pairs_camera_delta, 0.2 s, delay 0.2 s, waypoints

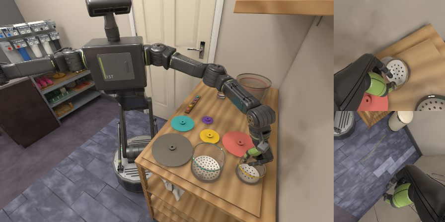R -663 121 490, -58 59 56, 75 65 10, 4, tips 16 33 124, 16 60 125, 7 44 74, -10 40 66, -22 39 59. L 327 205 613, -32 65 68, -88 -48 4, 3, tips 15 -34 124, 16 -59 126, 7 -44 66, -10 -42 59, -22 -41 54. Base. Camera 635, -3 -78 -62

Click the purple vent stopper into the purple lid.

R: position x=+0 y=+1 z=+0 rotation rx=+0.3 ry=+0.2 rz=-0.2 grip=-1 thumb thumb_x=+0 thumb_y=+0 thumb_z=+0 index index_x=+0 index_y=+0 index_z=+0 middle middle_x=+0 middle_y=+0 middle_z=+0 ring ring_x=+0 ring_y=+0 ring_z=+0 little little_x=+1 little_y=+0 little_z=-1 | L: position x=+4 y=-13 z=-13 rotation rx=-0.1 ry=-0.4 rz=+0.5 grip=+1 thumb thumb_x=+0 thumb_y=+1 thumb_z=+0 index index_x=+0 index_y=-1 index_z=+0 middle middle_x=+0 middle_y=+1 middle_z=+6 ring ring_x=+0 ring_y=+2 ring_z=+6 little little_x=+1 little_y=+2 little_z=+4 | base forward=+0 left=+0 turn_left=+0.0
